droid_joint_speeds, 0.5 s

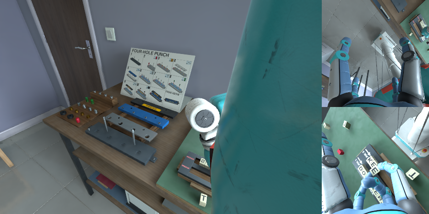R joints -20 51 -27 118 51 -102 34, 65 -372 87, -55 1 -84, 84 -1 -55, 73, tips 0 -104 101, 16 0 124, 0 -17 79, -16 0 124. L joints 103 16 -68 89 -78 95 4, 348 -67 477, 0 0 -100, 0 -100 0, 126, tips 0 73 123, 73 0 123, 0 -73 123, -73 0 123. Torso joints 650. Base. Head -60 32. Camera 120 -78 466, 42 -73 -53, -87 -50 0

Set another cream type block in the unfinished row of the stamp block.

[0.03, -0.03, -0.05, -0.14, -0.05, 0.08, -0.08, 0.42, 0.000, 0.000, 0.000, 0.000, 0.000, 0.000, 0.000, 0.000, 0.000, 0.000, 0.000, 0.000, 0.00, 0.00, 0.00, 0.00, 0.00, 0.00, 0.00, 0.00, 0.000, 0.000, 0.000, 0.000, 0.000, 0.000, 0.000, 0.000, 0.000, 0.000, 0.000, 0.000, 0.000, 0.000, 0.000, 0.000, 0.00, 0.00]
